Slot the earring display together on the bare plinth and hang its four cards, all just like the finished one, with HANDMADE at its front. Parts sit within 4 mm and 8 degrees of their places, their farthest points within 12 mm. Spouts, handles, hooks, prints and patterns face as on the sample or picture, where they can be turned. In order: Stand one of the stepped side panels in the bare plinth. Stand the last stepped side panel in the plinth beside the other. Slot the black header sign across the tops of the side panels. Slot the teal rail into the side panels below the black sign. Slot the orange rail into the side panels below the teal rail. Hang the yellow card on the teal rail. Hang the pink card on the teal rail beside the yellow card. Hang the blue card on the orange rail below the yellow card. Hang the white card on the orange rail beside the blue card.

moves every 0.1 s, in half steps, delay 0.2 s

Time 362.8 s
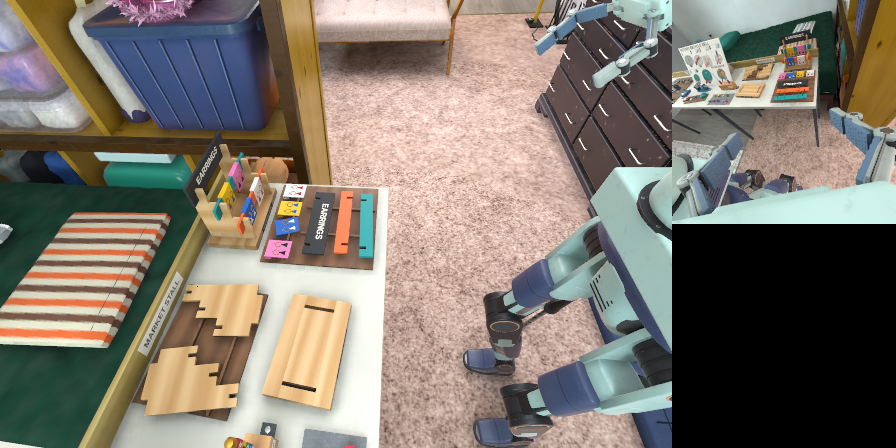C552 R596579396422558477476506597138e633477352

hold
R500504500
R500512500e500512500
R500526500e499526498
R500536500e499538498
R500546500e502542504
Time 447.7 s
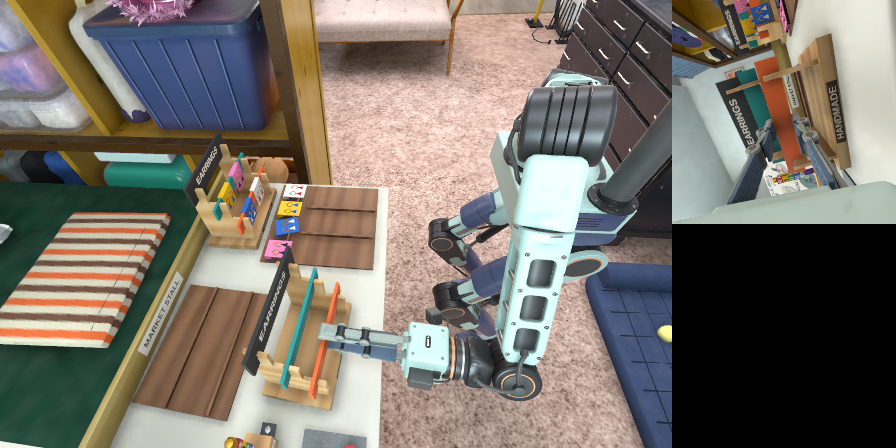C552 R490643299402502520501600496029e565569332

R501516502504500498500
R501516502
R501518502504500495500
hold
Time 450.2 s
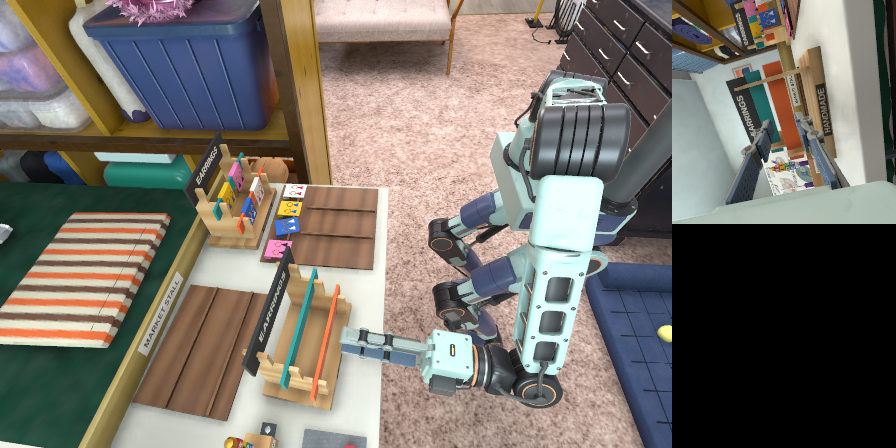C552 R499644297402499520499600501039e569570330

R525454514478502484500
R522450524474504480500
R516452539471504479500
R508458553471506479500
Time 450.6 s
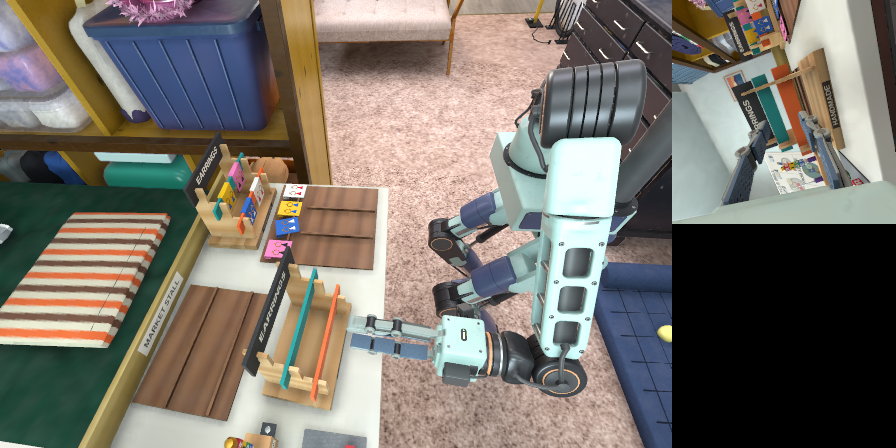C552 R504635300403513520510598485052e569555338

R497466563471506479500
R488474567471508479500e496426586
R483482570471510479500e497436588
R479488570471510479500
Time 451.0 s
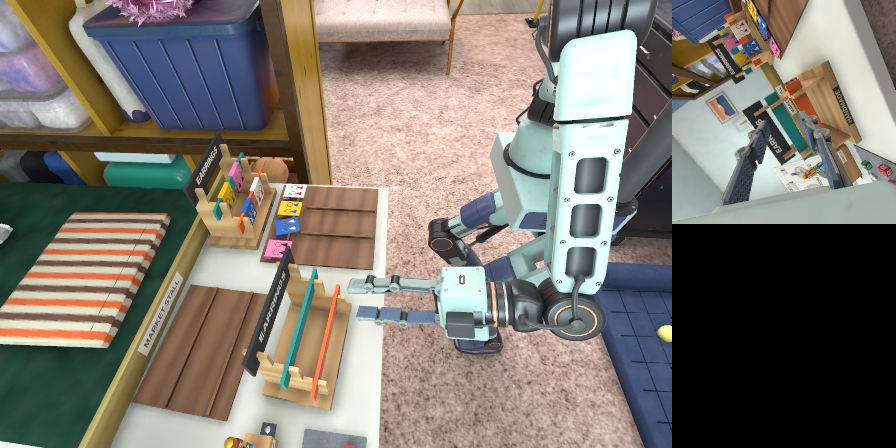C552 R504627313407532518524590464052e569537356

R474494570473512478500
R471496570473514478500
R470500571474514477500
R469502569474514477500
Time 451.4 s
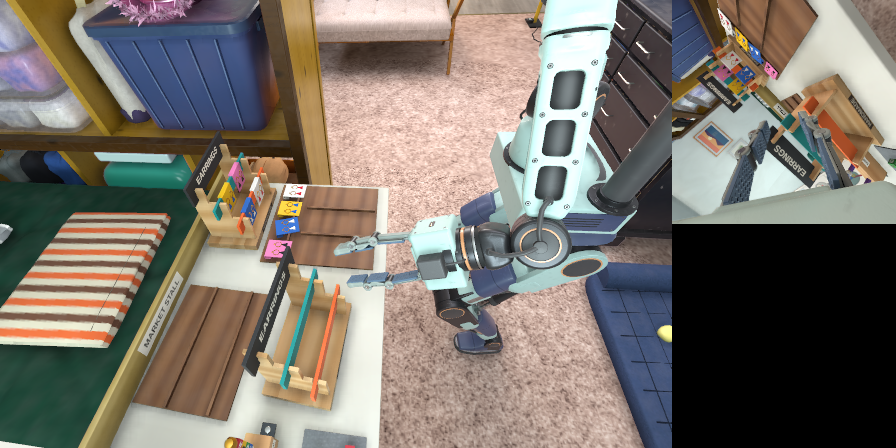C552 R499626329415550517533575443052e572525374

R468506567474516477500
R466508568476516476500
R465508566477516478500
R462510565477518478500
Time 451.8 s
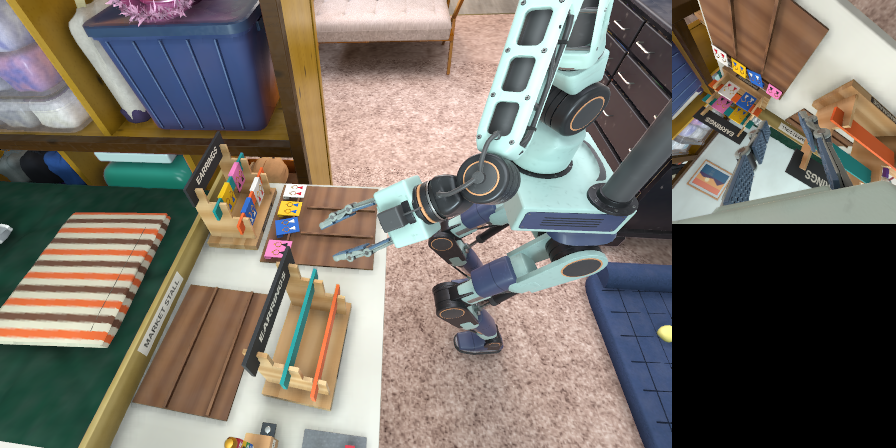C552 R492627343427567515537556426052e576519387

R462512565479520477500
R461514564479520477500
R460514562480520479500
R460516560482520478500
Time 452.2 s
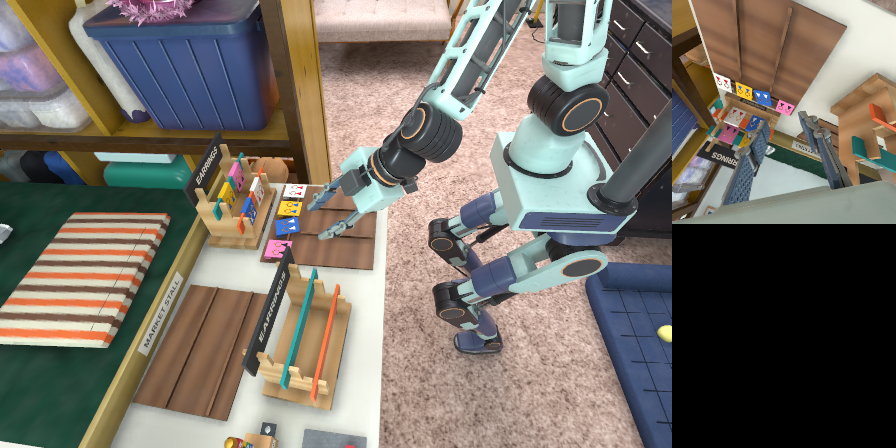C552 R483629358442581512533537413052e575519396

R460518560483522477500
R460520560485522476500
R456524558485522476500
R455526556485524476500
